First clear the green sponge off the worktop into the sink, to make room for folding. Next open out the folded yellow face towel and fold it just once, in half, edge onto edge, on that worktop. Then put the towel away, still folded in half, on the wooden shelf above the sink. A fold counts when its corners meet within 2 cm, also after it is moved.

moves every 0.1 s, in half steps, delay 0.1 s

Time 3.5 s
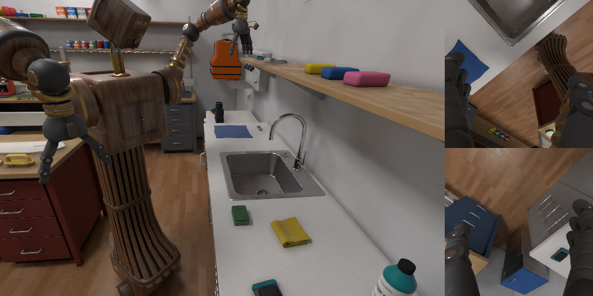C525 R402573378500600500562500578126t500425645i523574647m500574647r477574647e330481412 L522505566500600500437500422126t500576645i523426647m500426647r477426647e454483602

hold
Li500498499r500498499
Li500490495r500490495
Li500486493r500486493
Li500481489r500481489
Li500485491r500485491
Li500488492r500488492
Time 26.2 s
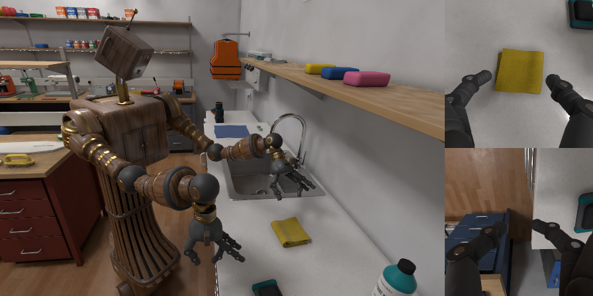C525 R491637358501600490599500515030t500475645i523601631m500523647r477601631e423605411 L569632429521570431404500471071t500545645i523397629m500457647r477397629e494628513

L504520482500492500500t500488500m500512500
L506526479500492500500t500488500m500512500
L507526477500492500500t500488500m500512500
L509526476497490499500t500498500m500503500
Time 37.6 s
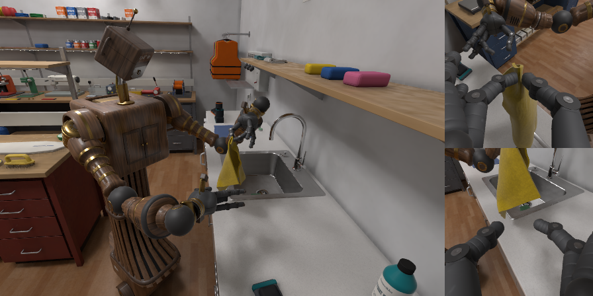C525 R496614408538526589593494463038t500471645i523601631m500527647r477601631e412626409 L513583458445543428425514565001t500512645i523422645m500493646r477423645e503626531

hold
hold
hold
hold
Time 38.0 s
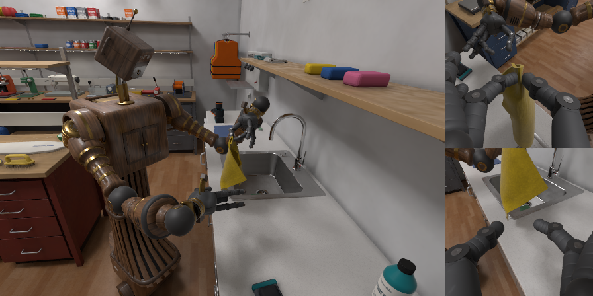C525 R496614408538526589593494463038t500471645i523601631m500527647r477601631e412626409 L513583458445543428425514565001t500512645i523422645m500493646r477423645e503626531

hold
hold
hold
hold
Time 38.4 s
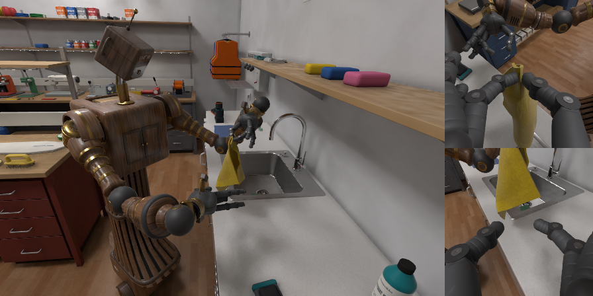C525 R496614408538526589593494463038t500471645i523601631m500527647r477601631e412626409 L513583458445543428426514565001t500512645i523422645m500493646r477423645e503626531

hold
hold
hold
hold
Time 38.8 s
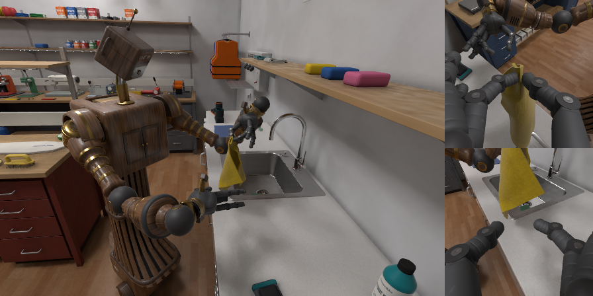C525 R496614408538526589593494463038t500471645i523601631m500527647r477601631e412626409 L513583458445543428425514565001t500512645i523422645m500493646r477423645e503626531

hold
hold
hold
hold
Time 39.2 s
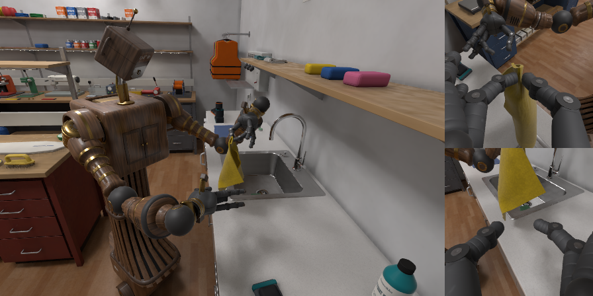C525 R496614408538526589593494463038t500471645i523601631m500527647r477601631e412626409 L513583458445543428425514565001t500512645i523422645m500493646r477423645e503626531

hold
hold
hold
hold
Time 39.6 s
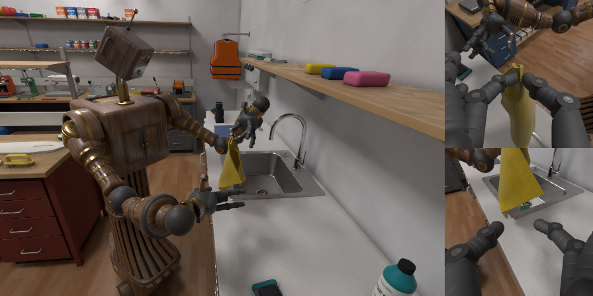C525 R496614408538526589593494463038t500471645i523601631m500527647r477601631e412626409 L513583458445543428425514565001t500512645i523422645m500493646r477423645e503626531

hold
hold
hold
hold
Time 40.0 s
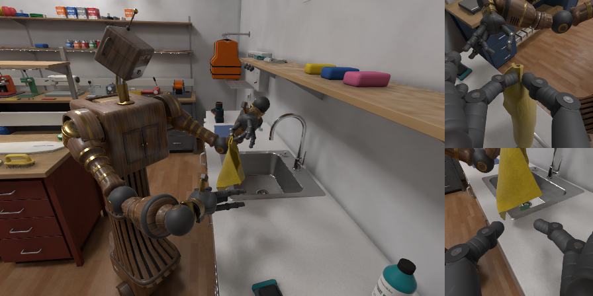C525 R496614408538526589593494463038t500471645i523601631m500527647r477601631e412626409 L513583458445543428425514565001t500512645i523422645m500493646r477423645e503626531

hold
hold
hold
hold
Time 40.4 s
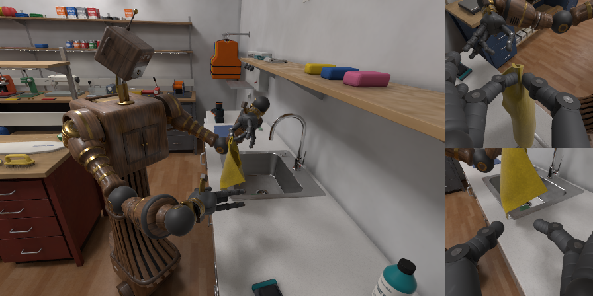C525 R496614408538526589593494463038t500471645i523601631m500527647r477601631e412626409 L513583458445543428425514565001t500512645i523422645m500493646r477423645e503626531

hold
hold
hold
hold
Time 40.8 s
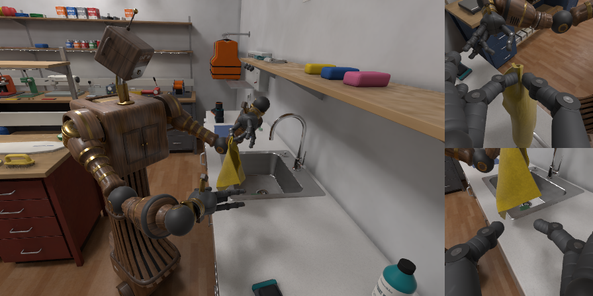C525 R496614408538526589593494463038t500471645i523601631m500527647r477601631e412626409 L513583458445543428425514565001t500512645i523422645m500493646r477423645e503626531

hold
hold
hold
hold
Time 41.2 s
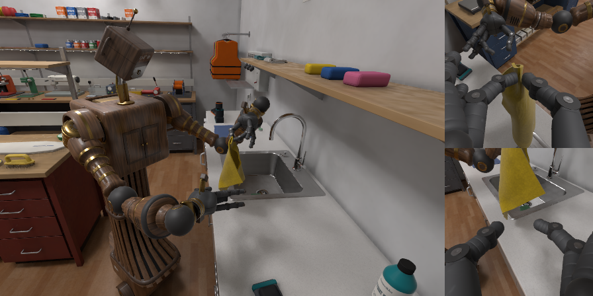C525 R496614408538526589593494463038t500471645i523601631m500527647r477601631e412626409 L513583458445543428425514565001t500512645i523422645m500493646r477423645e503626531

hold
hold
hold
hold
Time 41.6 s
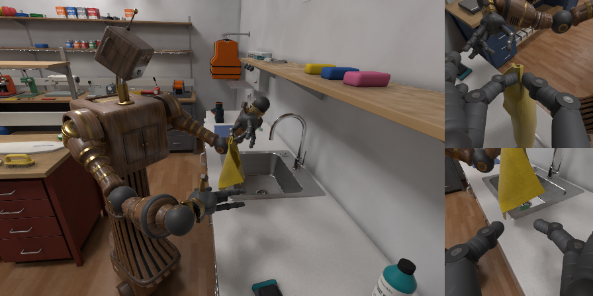C525 R496614408538526589593494463038t500471645i523601631m500527647r477601631e412626409 L513583458445543428425514565001t500512645i523422645m500493646r477423645e503626531

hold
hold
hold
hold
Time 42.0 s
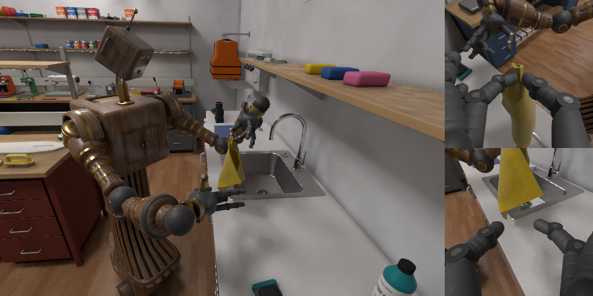C525 R496614408538526589593494463038t500471645i523601631m500527647r477601631e412626409 L513583458445543428425514565001t500512645i523422645m500493646r477423645e503626531

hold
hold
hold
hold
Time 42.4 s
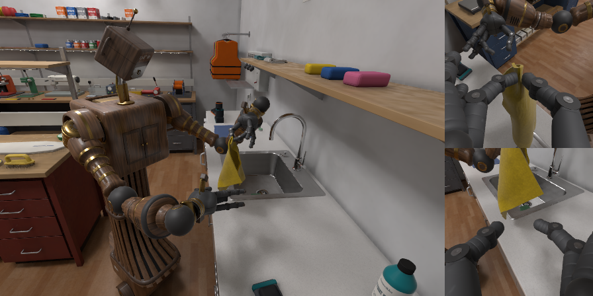C525 R496614408538526589593494463038t500471645i523601631m500527647r477601631e412626409 L513583458445543428425514565001t500512645i523422645m500493646r477423645e503626531

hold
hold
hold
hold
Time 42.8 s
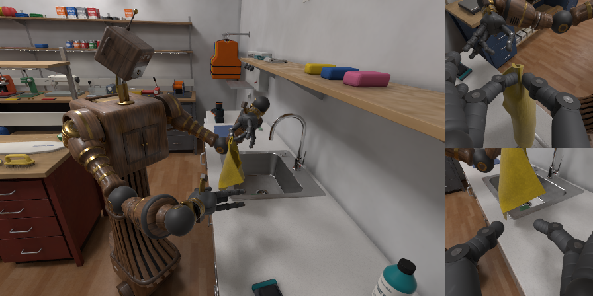C525 R496614408538526589593494463038t500471645i523601631m500527647r477601631e412626409 L513583458445543428425514565001t500512645i523422645m500493646r477423645e503626531

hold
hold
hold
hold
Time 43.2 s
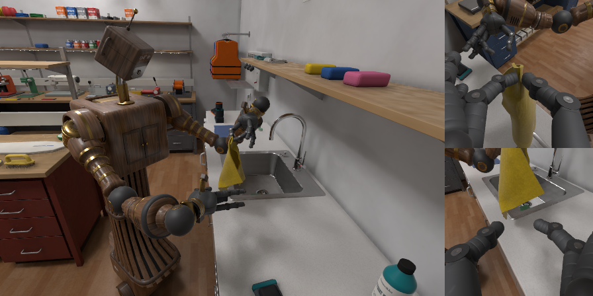C525 R496614408538526589593494463038t500471645i523601631m500527647r477601631e412626409 L513583458445543428425514565001t500512645i523422645m500493646r477423645e503626531

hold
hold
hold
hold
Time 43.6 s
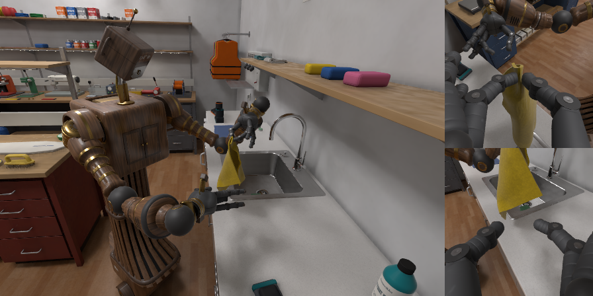C525 R496614408538526589593494463038t500471645i523601631m500527647r477601631e412626409 L513583458445543428425514565001t500512645i523422645m500493646r477423645e503626531

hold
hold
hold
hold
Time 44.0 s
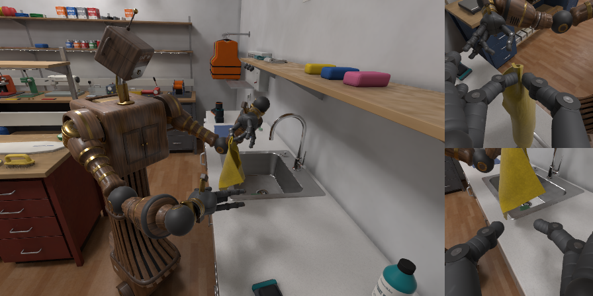C525 R496614408538526589593494463038t500471645i523601631m500527647r477601631e412626409 L513583458445543428425514565001t500512645i523422645m500493646r477423645e503626531

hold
R515498512496496501500
R532498525492494501500
R543496534489494499500
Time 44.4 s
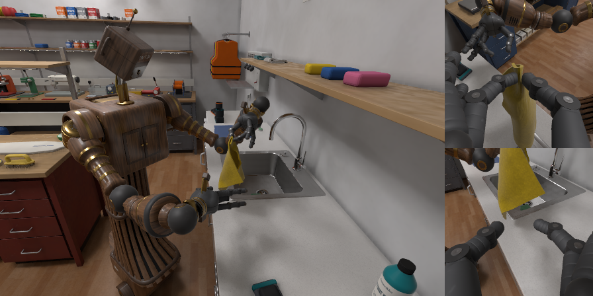C525 R498614409536528589593493465038t500471645i523601631m500527647r477601631e413624409 L513583457445543428426514565001t500512645i523422645m500493646r477423645e503626531

R547498535485494501500
R548498537483496499500
R546498537481496500500
R546498535481494500500
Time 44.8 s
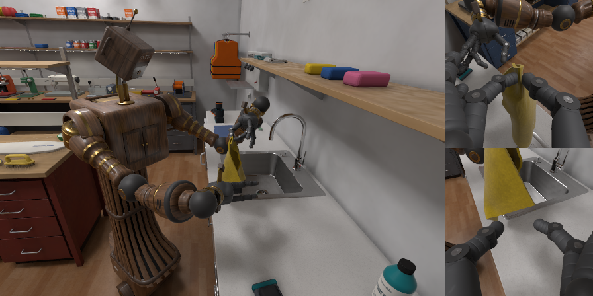C525 R510614418531539586595489470038t500471645i523601631m500527647r477601631e423613415 L513583458445543428425514565001t500512645i523422645m500493646r477423645e503626531

R546496535481494500500
R540498537481494500500
R532500538482494502500
R518502534484494503500
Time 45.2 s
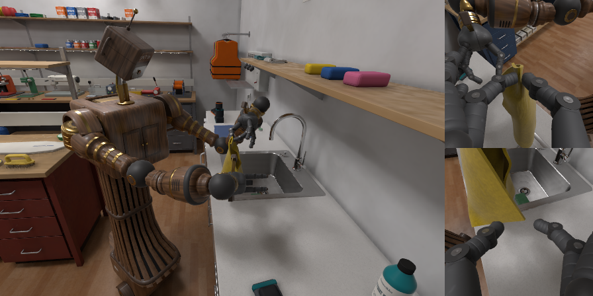C525 R518614425527550582596486477038t500471645i523601631m500527647r477601631e428604418 L514583458445543428425514565001t500512645i523422645m500493646r477423645e503626531

R508500531486494503500
R502502531489492504500
R498502532489492506500
R497504530492492507500
